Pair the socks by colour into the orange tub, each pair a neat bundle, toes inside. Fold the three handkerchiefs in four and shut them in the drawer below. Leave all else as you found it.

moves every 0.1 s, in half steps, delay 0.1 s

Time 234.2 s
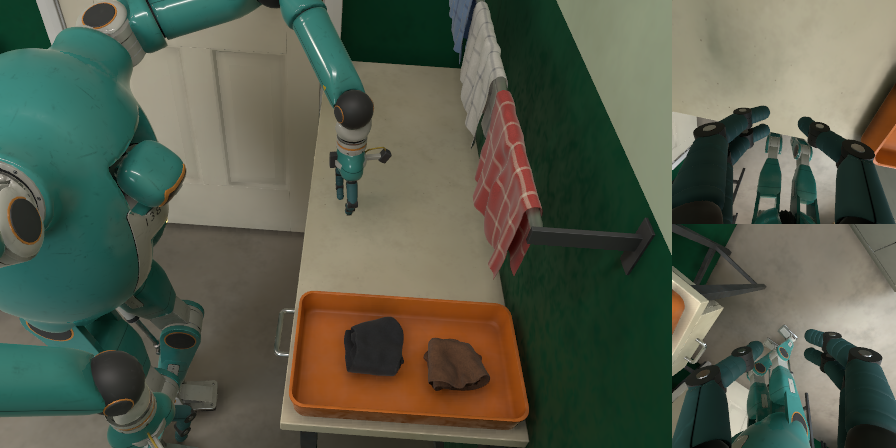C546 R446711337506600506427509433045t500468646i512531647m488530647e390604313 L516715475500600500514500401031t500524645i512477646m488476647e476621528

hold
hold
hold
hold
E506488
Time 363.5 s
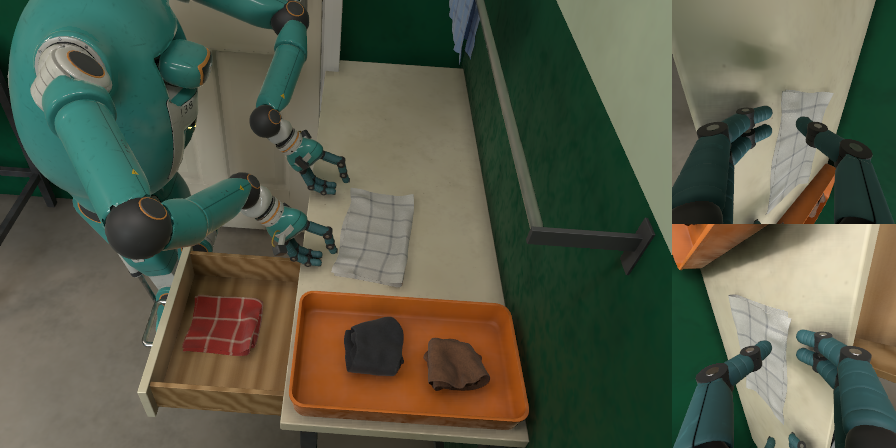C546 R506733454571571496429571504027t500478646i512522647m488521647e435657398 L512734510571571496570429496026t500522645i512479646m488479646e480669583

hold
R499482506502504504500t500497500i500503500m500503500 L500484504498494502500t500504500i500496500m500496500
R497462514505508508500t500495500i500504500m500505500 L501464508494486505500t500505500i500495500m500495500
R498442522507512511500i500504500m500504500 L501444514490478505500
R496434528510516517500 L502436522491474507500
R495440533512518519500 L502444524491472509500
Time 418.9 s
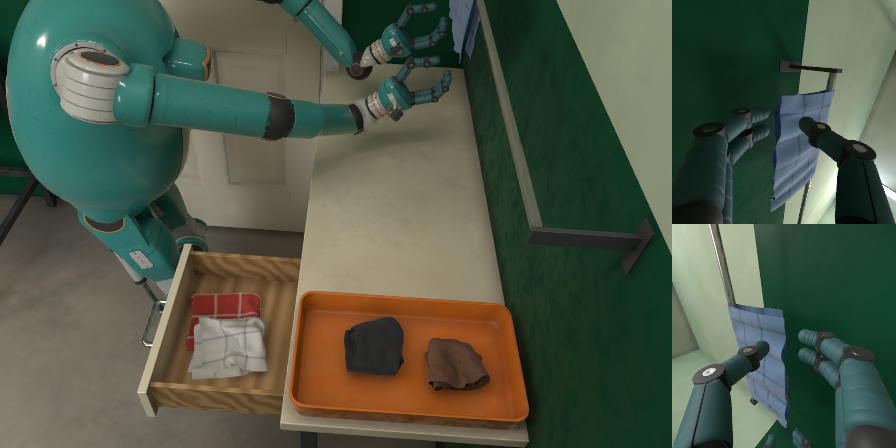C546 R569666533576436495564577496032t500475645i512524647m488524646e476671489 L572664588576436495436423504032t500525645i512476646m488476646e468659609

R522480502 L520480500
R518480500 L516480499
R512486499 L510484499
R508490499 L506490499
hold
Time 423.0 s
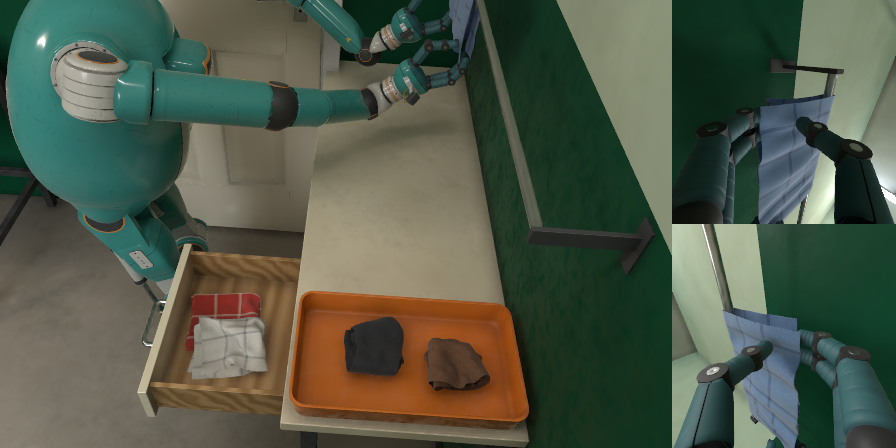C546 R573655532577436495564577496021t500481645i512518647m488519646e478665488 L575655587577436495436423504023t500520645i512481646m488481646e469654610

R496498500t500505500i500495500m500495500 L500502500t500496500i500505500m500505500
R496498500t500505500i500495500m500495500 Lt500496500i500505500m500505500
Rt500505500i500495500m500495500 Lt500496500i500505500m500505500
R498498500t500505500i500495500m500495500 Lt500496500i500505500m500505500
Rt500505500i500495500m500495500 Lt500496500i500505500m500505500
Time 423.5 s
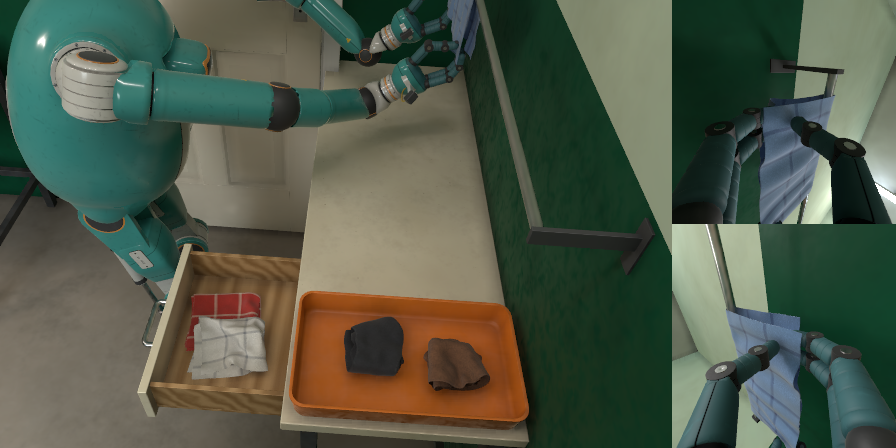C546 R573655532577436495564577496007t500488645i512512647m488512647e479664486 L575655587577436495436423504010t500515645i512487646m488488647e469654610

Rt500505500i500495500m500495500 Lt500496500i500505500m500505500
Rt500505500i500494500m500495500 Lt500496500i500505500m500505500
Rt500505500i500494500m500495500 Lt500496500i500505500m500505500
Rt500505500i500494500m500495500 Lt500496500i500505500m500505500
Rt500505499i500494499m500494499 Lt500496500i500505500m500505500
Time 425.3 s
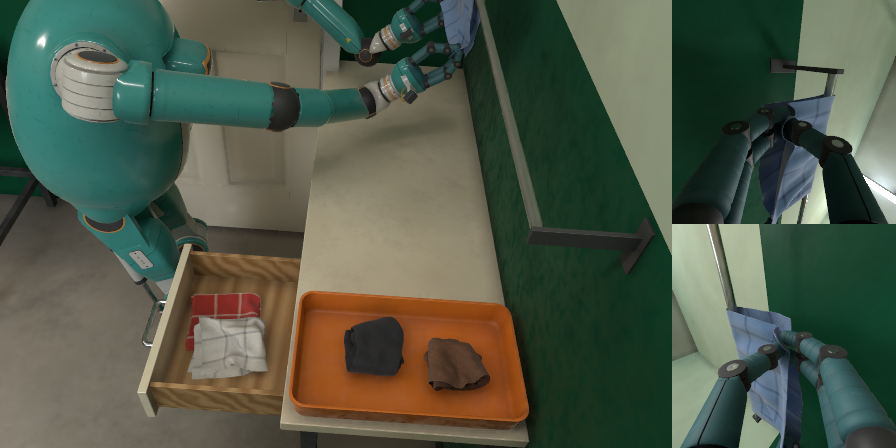C546 R573655532577436495564577496000t500495646i512503647m488503647e479664486 L575655587577436495436423504000t500506646i512498647m488498647e469654610

R483508488499500506500 L485504487499500506500
R474510480499500512500e521478438 L476506480501500510500
R466510473501500514500e520474431 L470508473501500514500
R464508471501500514500 L468508471501500514500
R466506473501500514500 L468504471501500514500
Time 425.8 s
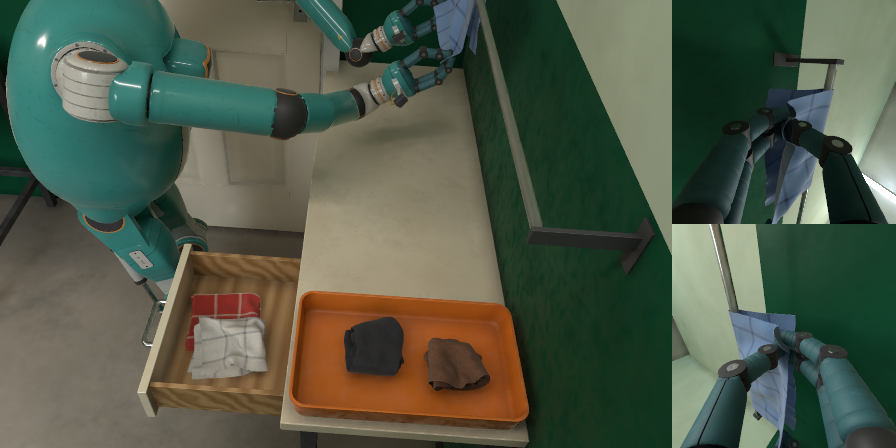C546 R565658527583444495555583496000t500495646i512503647m488503647e484659471 L568657581583444495444417503000t500506646i512498647m488499647e467649617

R468504471502500518500 L470502471502500518500e490466521
R469502469502500522500 L471502469502502522500e490462519
R469500469500500522500 L471502469502500522500e490466517
R471502469500500522500 L471504469502500522500e493470515
R473500468502500522500 L473502468502500522500
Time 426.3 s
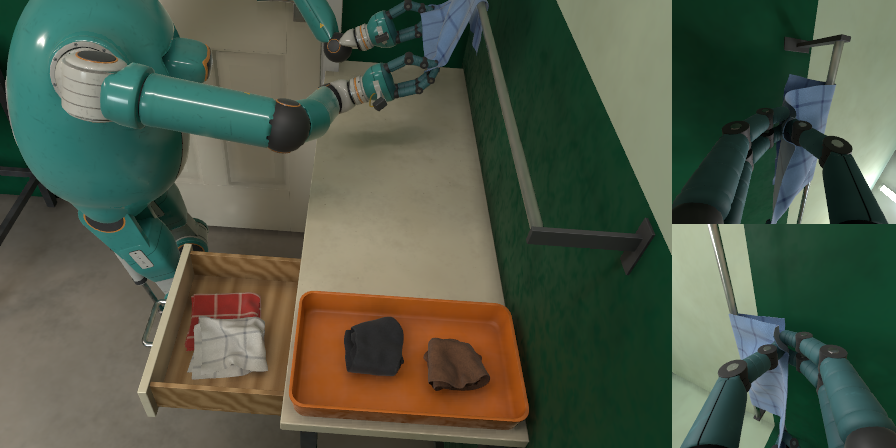C546 R557659519593462495537593497000t500495646i512503647m488503646e484654455 L560659573592462495462408502000t500506646i512498647m488499647e464640622

R475498468502500520500 L473500468500500522500
R477498470500500518500 L477498470500502520500
R480498474500500518500 L480500474502502518500
R486498481501500514500m500483491 L486500479501500514500
R491498487501502508500 L489500487501500508500
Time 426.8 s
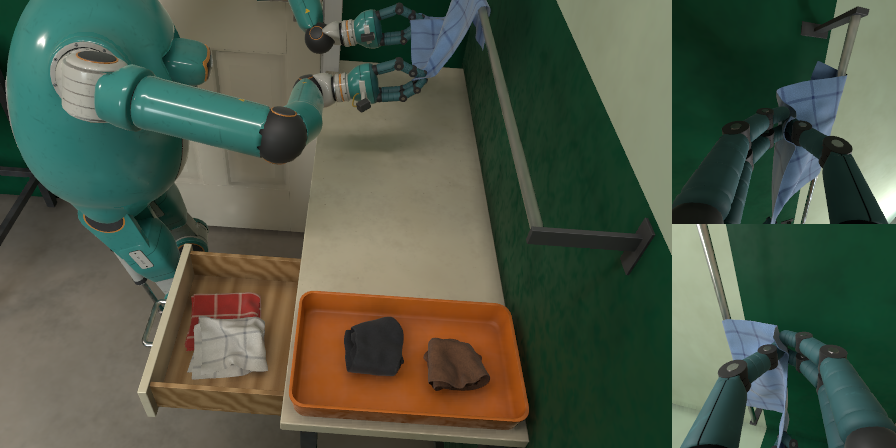C546 R551659511598479495521598499000t500495646i512503647m488503646e483649444 L554659565598479494479402501000t500506646i512498647m488499647e463633623

R497500494 L495500494502500504500
R500500498500500502500
hold
hold
hold
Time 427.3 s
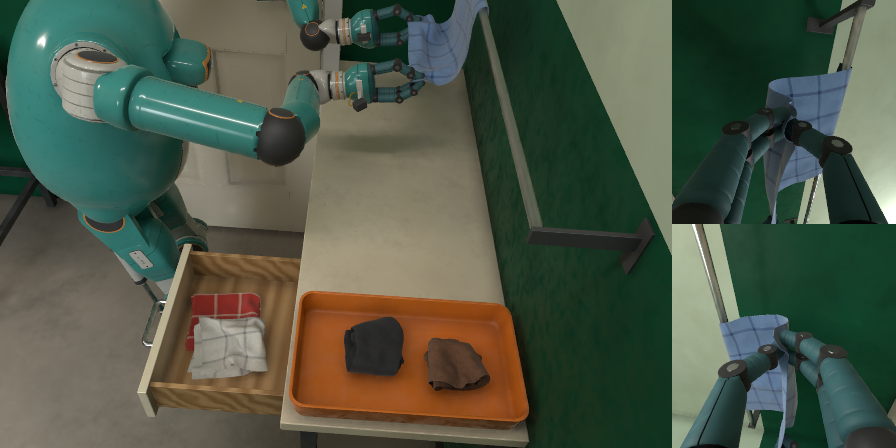C546 R550659510598481494519598499000t500495646i512503647m488503646e483649443 L553659565598481494481402501000t500506646i512498647m488499647e463632623

hold
hold
L502500500
hold
hold
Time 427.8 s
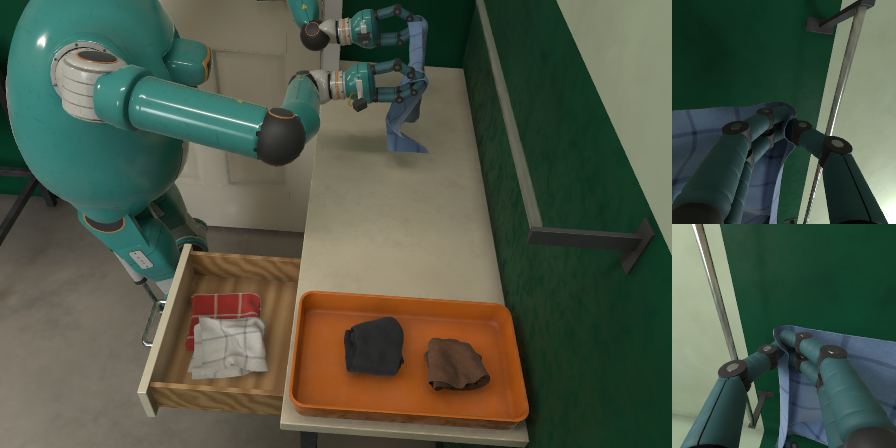C546 R550659510598481494519598499000t500495646i512503647m488503646e483649443 L554659565598481494481402501000t500506646i512498647m488499647e463632623

hold
hold
hold
hold
hold
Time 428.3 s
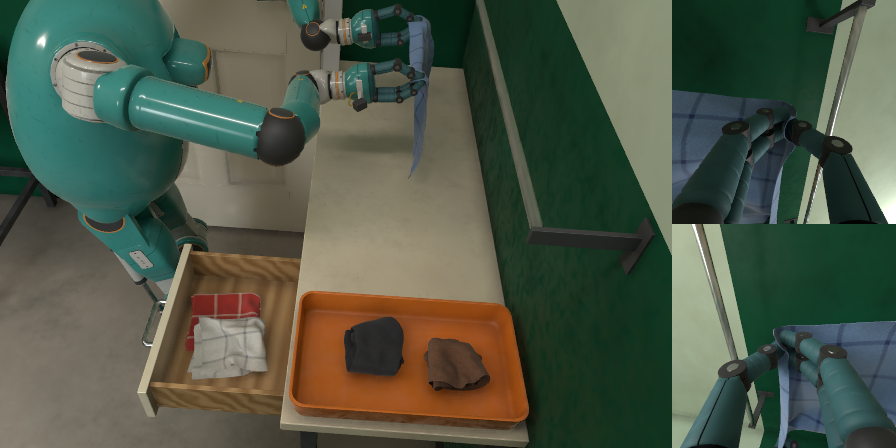C546 R550659510598481494519598499000t500495646i512503647m488503646e483649443 L554659565598481494481402501000t500506646i512498647m488499647e463632623

hold
hold
hold
hold
hold
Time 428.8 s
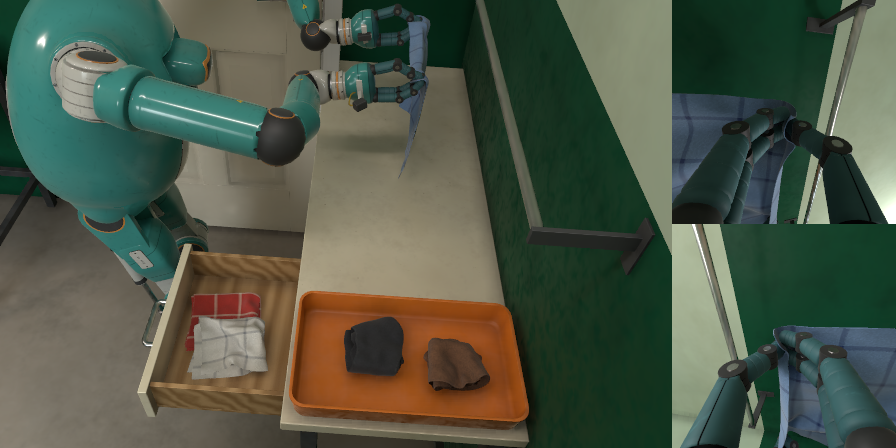C546 R550659510598481494519598499000t500495646i512503647m488503646e483649443 L554659565598481494481402501000t500506646i512498647m488499647e463632623

hold
hold
hold
hold
hold
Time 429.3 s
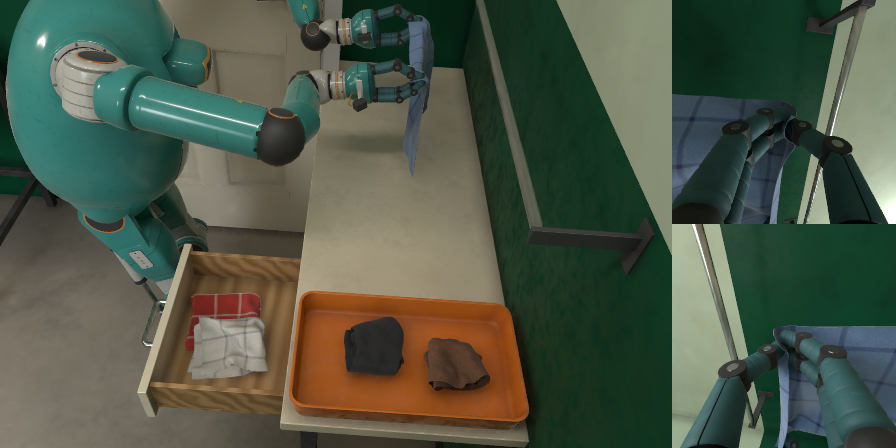C546 R550659510598481494519598499000t500495646i512503647m488503646e483649443 L554659565598481494481402501000t500506646i512498647m488499647e463632623

hold
hold
hold
hold
hold
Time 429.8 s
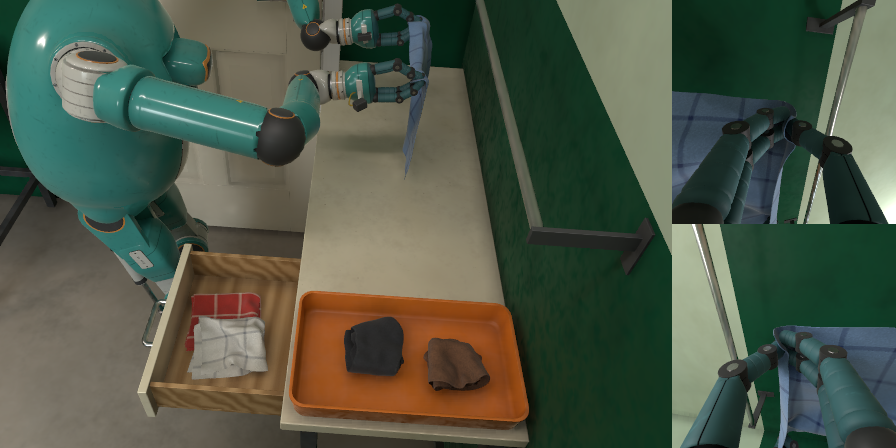C546 R550659510598481494519598499000t500495646i512503647m488503646e483649443 L554659565598481494481402501000t500506646i512498647m488499647e463632623

hold
hold
hold
hold
hold
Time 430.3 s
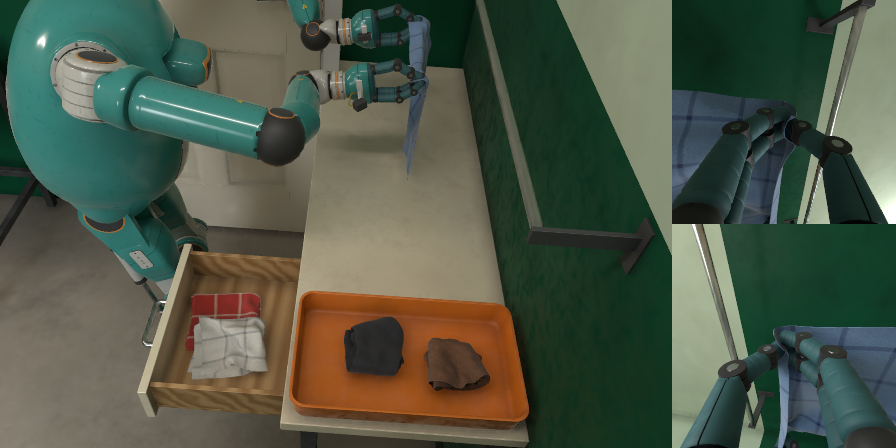C546 R550659510598481494519598499000t500495646i512503647m488503646e483649443 L554659565598481494481402501000t500506646i512498647m488499647e463632623

hold
hold
hold
hold
hold
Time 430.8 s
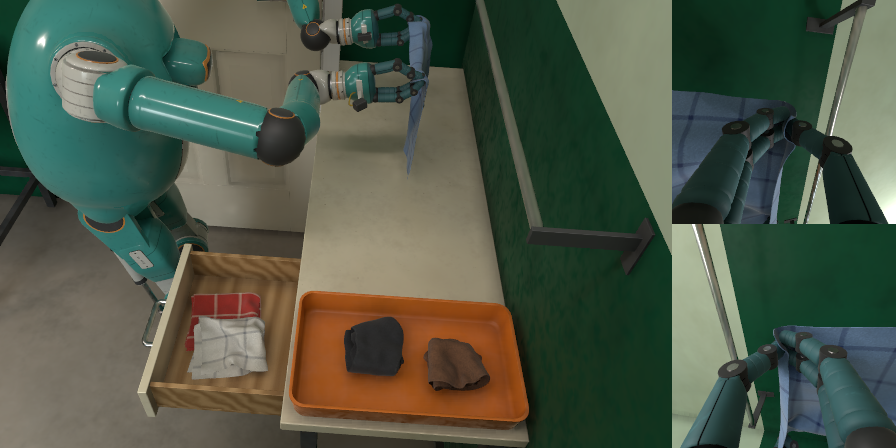C546 R550659510598481494519598499000t500495646i512503647m488503646e483649443 L554659565598481494481402501000t500506646i512498647m488499647e463632623

hold
hold
hold
hold
hold
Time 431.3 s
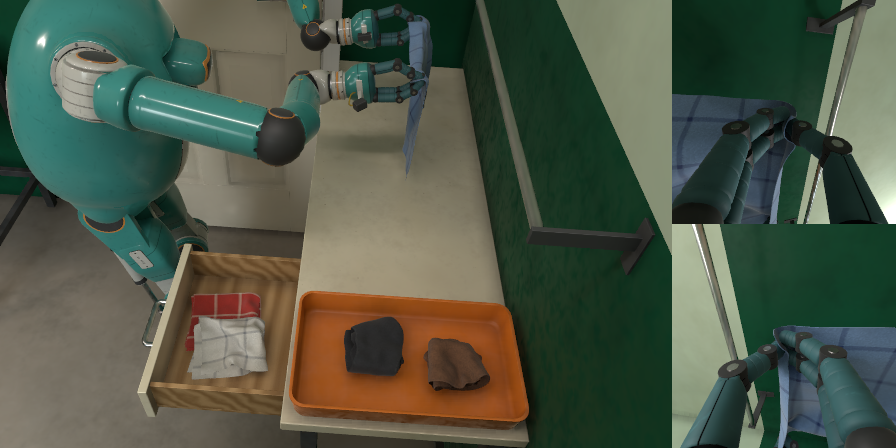C546 R550659510598481494519598499000t500495646i512503647m488503646e483649443 L554659565598481494481402501000t500506646i512498647m488499647e463632623

hold
hold
hold
hold
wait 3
R495500494500500504500 L494498495499500506500
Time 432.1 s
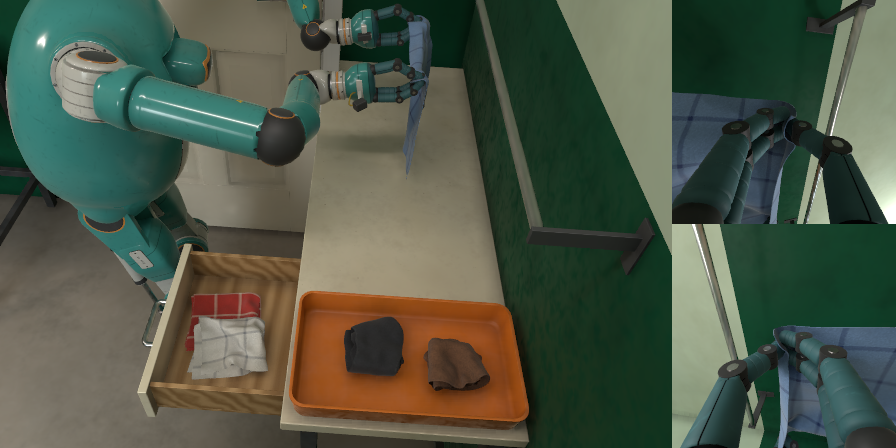C546 R550659510598481494519598499000t500495646i512503647m488503646e483649443 L554659565598481494481402501000t500506646i512498647m488499647e463632623

R487498489501500510500 L489498489499500510500
R480494480501500516500 L482496480501500514500
R476496476500500520500 L476498476502500520500
R474496472502500522500 L472496471502500522500
R475498470502500522500 L472498471502500524500e499462490
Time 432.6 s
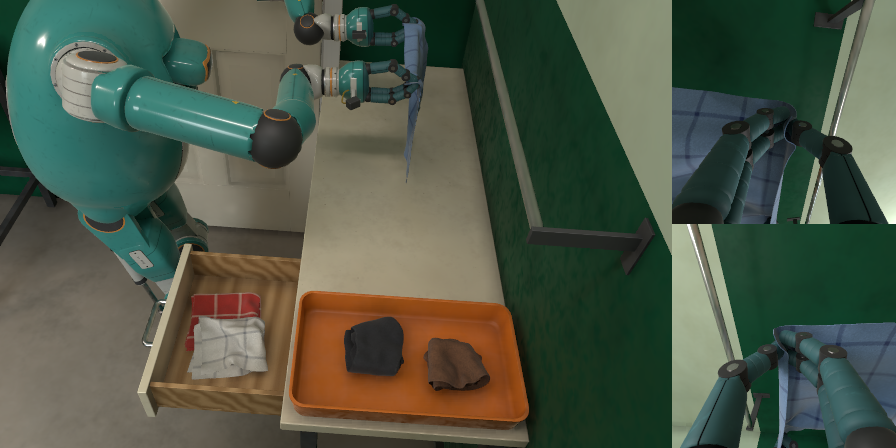C546 R546659505600494494506600499000t500495646i512503647m488503646e481644435 L549659560600494494494400500000t500506646i512498647m488499647e462626623

R475498470500500522500 L474496472500500522500e499462486
R475496470500500522500 L475496470500500522500
R475494470502502522500 L473496468502500522500
R475498468502502522500 L473500468502500522500
R475498466500500522500 L475498468502500522500m500518490
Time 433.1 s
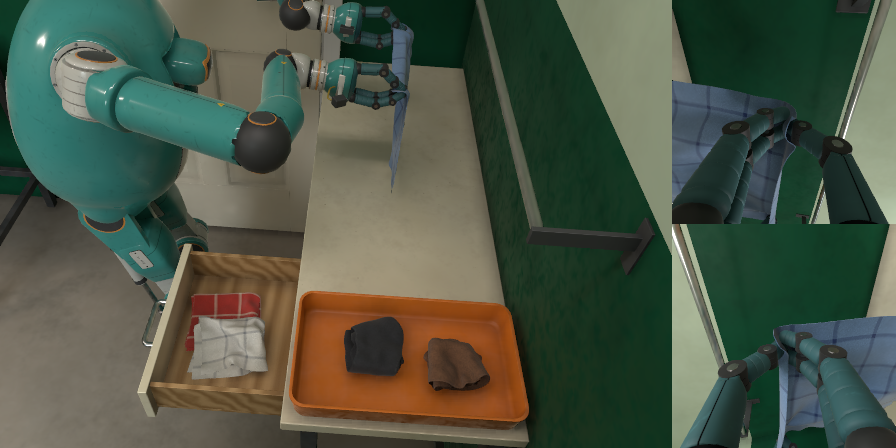C546 R538658497599516494484599501000t500495646i512503647m488503646e476639426 L542658552599515494515401499000t500506646i512498647m488499647e462617619

R473498466500500522500 L473498468502500524500
R473496466502500522500 L471496465502500522500
R473498466502500522500 L473498466502500522500
R473500466500500520500e473470466 L473500466500500520500
R471500463500500520500 L471500465500500520500
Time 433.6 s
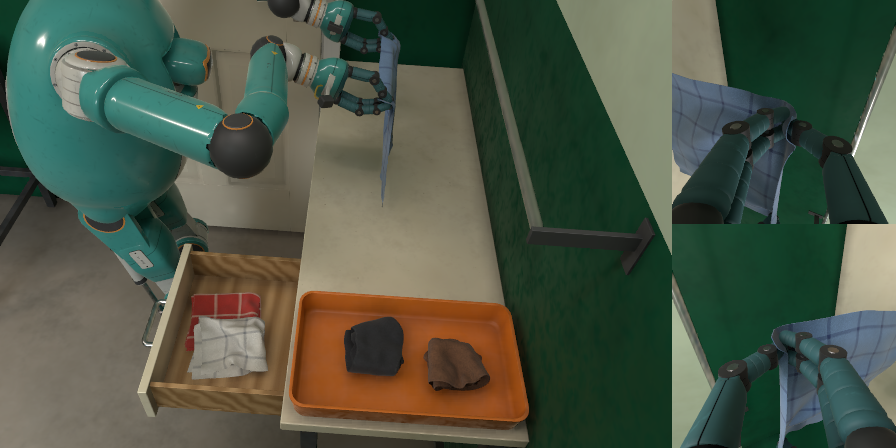C546 R530658486593537495463593502000t500495646i512503647m488503646e469632415 L533658541593537495537407498000t500506646i512498647m488499647e463610613

R469502461500500520500 L469502463502500520500
R469500459500500518500 L471500461502500518500
R472504457502502520500 L471504459500500518500
R472506457502502520500 L471506459500500520500
R472506457500500520500 L471506459502500520500
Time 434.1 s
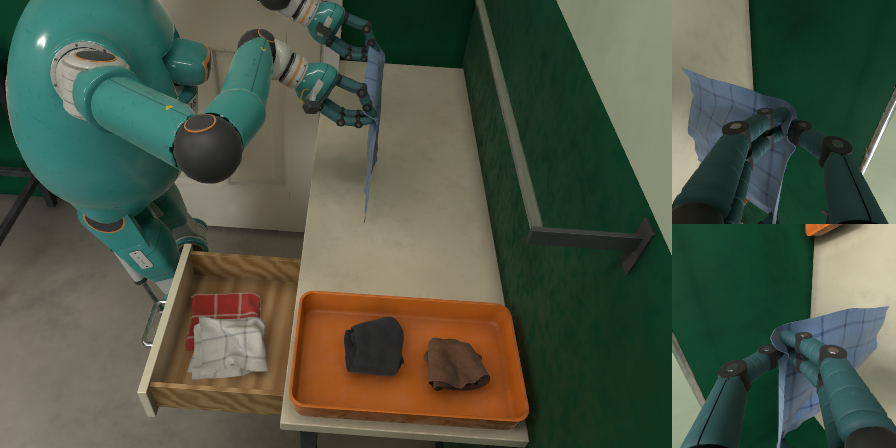C546 R522659476585552495448585503000t500495646i512503647m488502646e459626405 L526660532585552495552415497000t500506646i512498647m488499647e464605604

R474506456500500518500 L474504458502500518500e503484460
R476506456501500516500 L476506458501500516500e503486460
R476506456501500516500 L476506458501500516500
R478508456501500512500 L478510458501500512500
R482506456501500508500 L482508456499500508500
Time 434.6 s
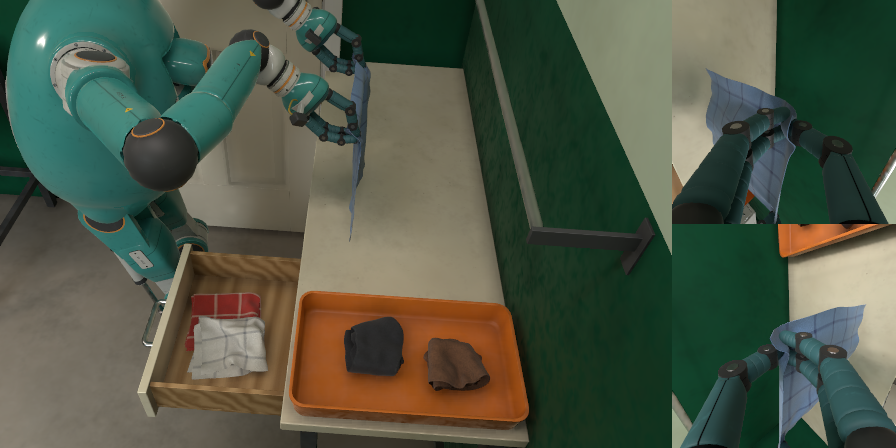C546 R514662463575565496435576504000t500495646i512503647m488502646e444621395 L518662519575566496566425496000t500506646i512499646m488499647e466603593

R483508460501500508500 L484510458499500506500
R487506465499500506500 L487508465501500506500
R490506473500500504500 L492506473
R494504481500500504500 L494504481500500502500
L497504492
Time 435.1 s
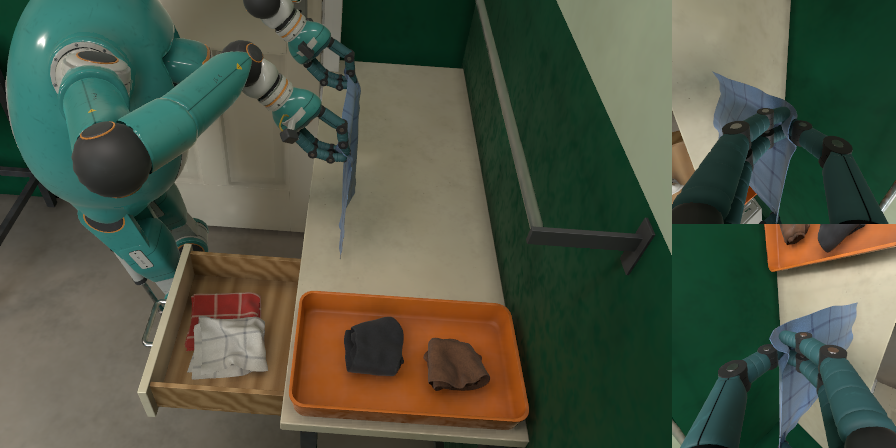C546 R511663455572569496431572504000t500495646i512503647m488502646e434619391 L515664510572569496569427496000t500506646i512499646m488499647e467604584

R500500498
R500500500
hold
hold
hold
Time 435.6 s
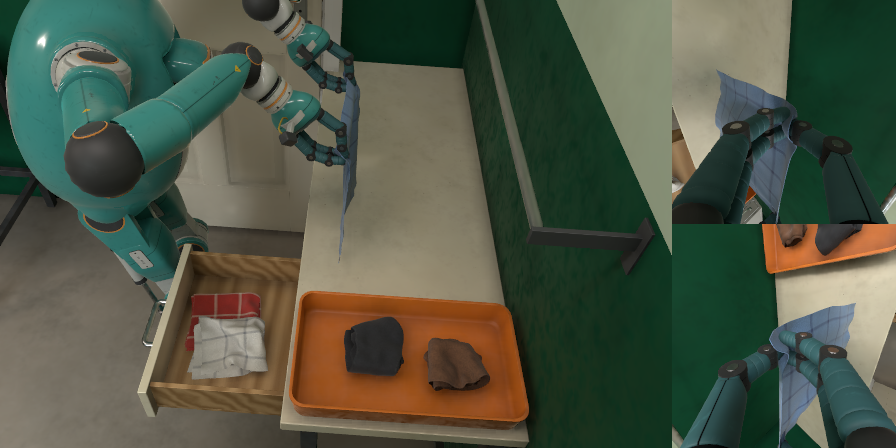C546 R511664454572569496431572504000t500495646i512503647m488502646e433619391 L514664509572569496569428496000t500506646i512499646m488499647e467604584

hold
hold
hold
hold
hold
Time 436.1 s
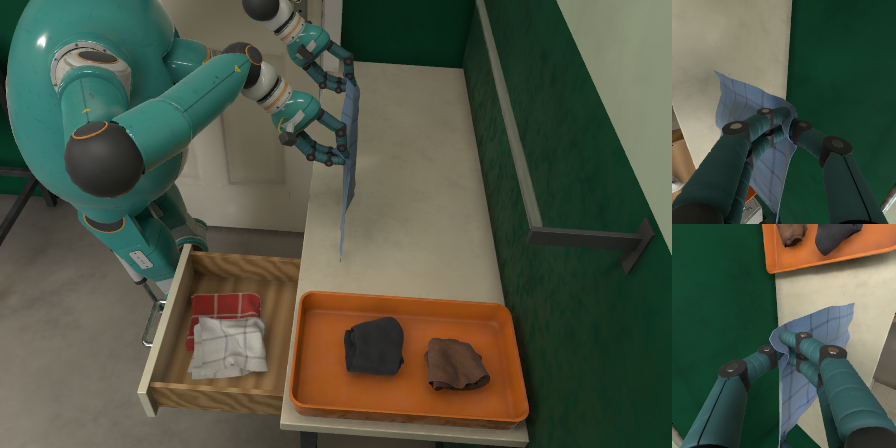C546 R511663454572569496431572504000t500495646i512503647m488502646e433619391 L514664509572569496569428496000t500506646i512499646m488499647e467604584

hold
hold
hold
hold
hold
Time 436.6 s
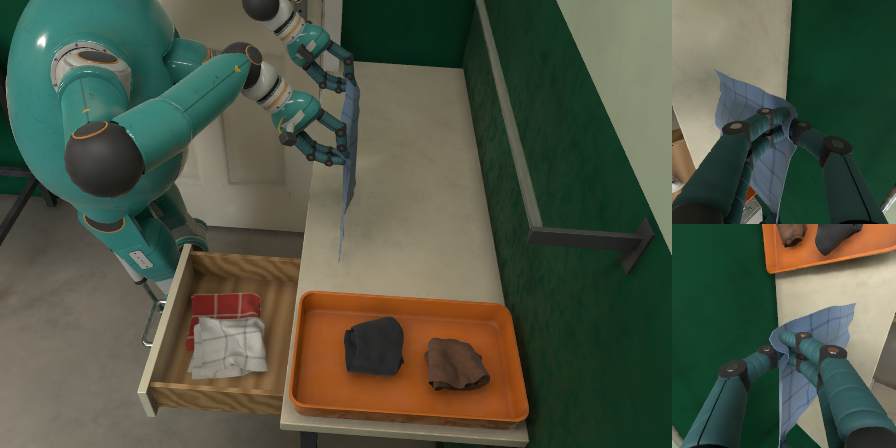C546 R511663454572569496431572504000t500495646i512503647m488502646e433619391 L514664510572569496569428496000t500506646i512499646m488499647e467604584

hold
hold
R508510499 L506510499
R516520499 L516522497
R526528500 L528532498
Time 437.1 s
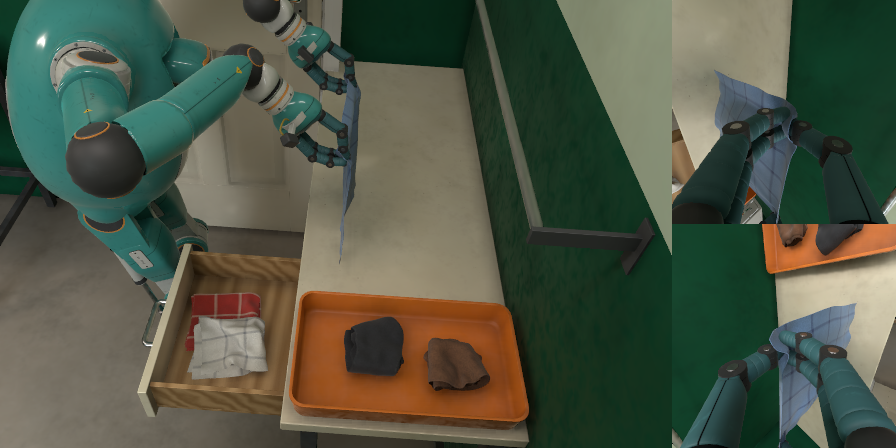C546 R512666454572569496431572504000t500495646i512503647m488502646e435620391 L516667509572569496569428496000t500506646i512499646m488499647e468606583

R536532499 L538536497
R544530498 L545536496
R549526496 L549530496
R551524496 L551528496
R551524496 L550526498
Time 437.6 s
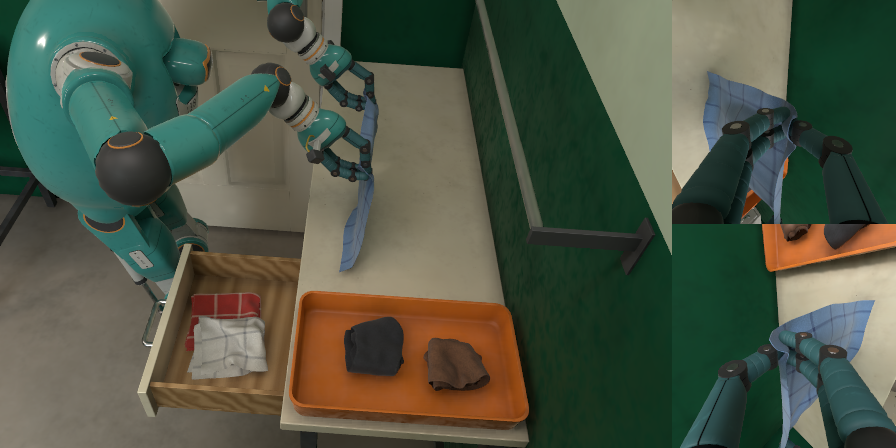C546 R525673453572570495430572504000t500495646i512503647m488502646e443625393 L528676508572569496569428496000t500506646i512499646m488499647e471614581

R552524499 L551526496
R550526498 L551524496
R549530496 L549528496
R545534496e525514514 L546532498
R542538498 L544538498
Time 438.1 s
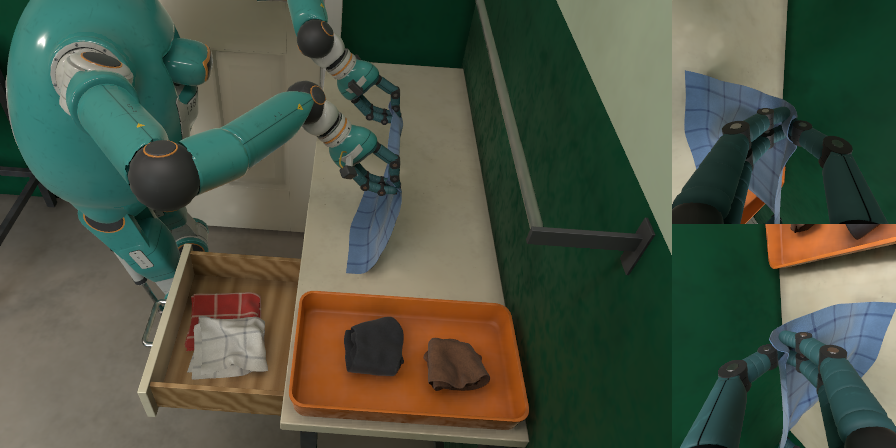C546 R539682452572570495430572504000t500495646i512503647m488502646e451631397 L542684508572569496569428496000t500506646i512499646m488499647e473622577

R540538499 L542538498
R538544497 L540540497
R540542497502500500500 L540540497
R540542497 L538540497
R538540497 L538540497500500502500
